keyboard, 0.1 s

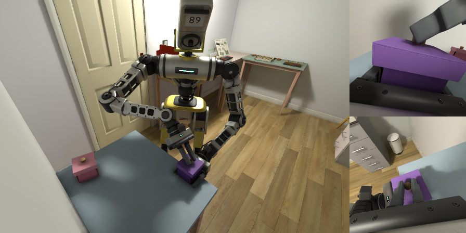R 81 500 441, 48 66 -58, -77 1 -63, 18. L 60 579 416, -66 0 -75, -75 0 66, 95. Base. Camera 590, 2 55 84, 100 -3 0

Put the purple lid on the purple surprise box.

R> a4 r1 s3 x5 L> d9 r3 w10
